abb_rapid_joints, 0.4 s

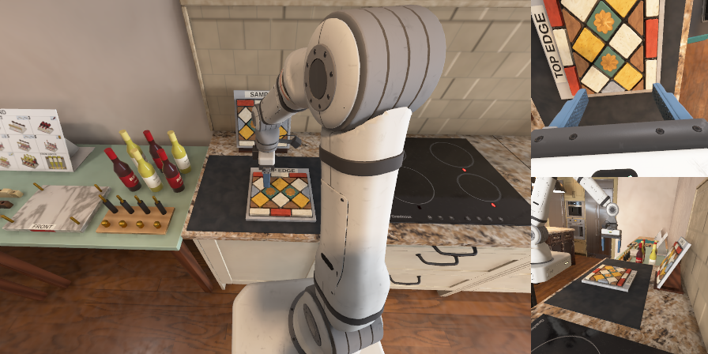R joints -13 16 117 0 47 110, 490 98 1070, 0 -1 -100, -99 11 0, 88. Torso joints 574. Base. Camera 2 144 1603, 66 -5 -75, -8 -100 0
MoveAbsJ [-13.0,15.9,117.3,-0.3,47.0,109.8], vmax, fine, tool0;
g_MoveTo 87.9;
Set_torso [574.2];
Set_base [0.0,0.0,0.0];

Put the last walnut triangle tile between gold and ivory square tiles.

MoveAbsJ [-13.2,14.3,109.6,-0.4,56.1,110.0], vmax, fine, tool0;
g_MoveTo 110.0;
